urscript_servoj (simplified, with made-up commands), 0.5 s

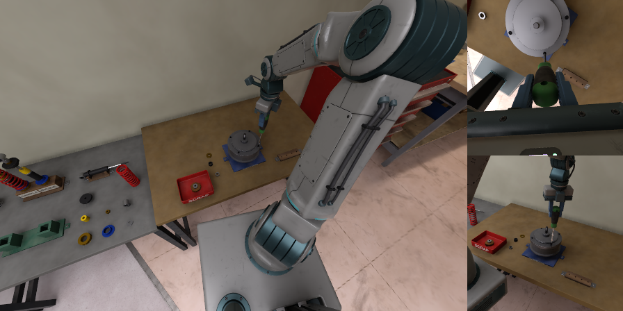R joints 51 23 45 114 -19 50 139, 488 -99 271, 2 2 -100, 72 -70 0, 31. Torso joints 597. Base. Head -12 55. Camera -7 134 797, 55 -12 -82, -22 -98 0
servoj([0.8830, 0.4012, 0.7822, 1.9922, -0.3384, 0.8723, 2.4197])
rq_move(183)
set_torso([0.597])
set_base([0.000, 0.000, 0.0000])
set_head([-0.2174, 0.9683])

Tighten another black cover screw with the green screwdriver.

servoj([1.0264, 0.4718, 0.9868, 1.9678, -0.4491, 0.9530, 1.7603])
rq_move(205)
set_base([0.000, 0.000, -0.0003])
set_head([-0.2163, 0.9684])
